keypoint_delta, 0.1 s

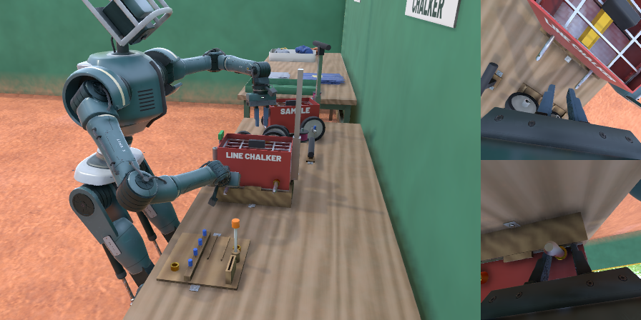R -41 642 1317, 16 58 80, -98 2 18, 38. L 85 487 1561, 3 100 -9, -97 0 -26, 24. Base. Camera 1459, 0 38 92, 100 0 0

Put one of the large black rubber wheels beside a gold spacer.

R498496495498500500498500499 L505504511480500491519500511
